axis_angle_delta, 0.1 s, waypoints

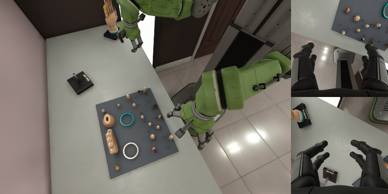R 452 -388 165, -10 -34 -94, -19 93 -31, 58, tips 18 -37 147, 18 37 147, -18 37 147, -18 -37 147. L 562 106 167, 0 0 -100, 0 -100 0, 126, tips 18 74 147, 18 -74 147, -18 -74 147, -18 74 147. Base. Camera 760 118 638, -30 -38 -87, -77 64 -1

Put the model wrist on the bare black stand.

right position: 2.5 -1.3 -3.8; rotation: 0.77 -0.07 0.64 11.9; gripper: 5.9; thumb: 0.0 0.0 0.0; index: 0.0 0.0 0.0; middle: 0.0 0.0 0.0; ring: 0.0 0.0 0.0
left position: 0.0 0.0 0.0
